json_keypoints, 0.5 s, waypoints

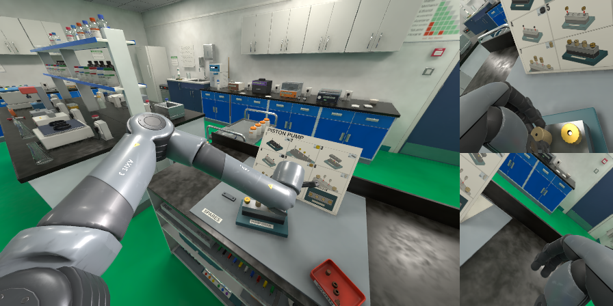R 489 -415 222, 0 1 -100, 97 -22 0, 56, tips 17 11 124, 27 83 125, 6 83 124, -16 83 121. L 564 53 115, -7 -6 -100, -82 -56 9, 16, tips 17 -29 124, 25 -62 125, 6 -62 125, -13 -40 66. Base. Camera 133 36 583, 78 34 -52, 40 -92 0
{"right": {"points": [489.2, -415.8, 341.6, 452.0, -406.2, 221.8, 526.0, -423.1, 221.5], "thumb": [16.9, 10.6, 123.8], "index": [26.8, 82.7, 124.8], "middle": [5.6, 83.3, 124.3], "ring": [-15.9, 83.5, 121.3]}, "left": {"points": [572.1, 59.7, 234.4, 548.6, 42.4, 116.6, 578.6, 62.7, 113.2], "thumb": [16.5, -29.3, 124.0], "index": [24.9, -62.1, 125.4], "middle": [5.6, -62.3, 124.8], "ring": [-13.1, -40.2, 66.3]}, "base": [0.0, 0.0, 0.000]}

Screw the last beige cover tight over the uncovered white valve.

{"right": {"points": [489.0, -415.6, 341.9, 451.9, -406.0, 222.0, 525.8, -422.8, 221.7], "thumb": [17.0, 10.6, 123.9], "index": [27.0, 82.5, 124.8], "middle": [5.6, 83.1, 124.2], "ring": [-15.4, 83.7, 121.3]}, "left": {"points": [571.5, 60.4, 234.0, 556.1, 46.5, 115.4, 571.1, 59.6, 113.6], "thumb": [21.0, -66.4, 107.2], "index": [23.2, -42.9, 117.3], "middle": [5.6, -46.4, 117.0], "ring": [-13.1, -40.2, 63.3]}}
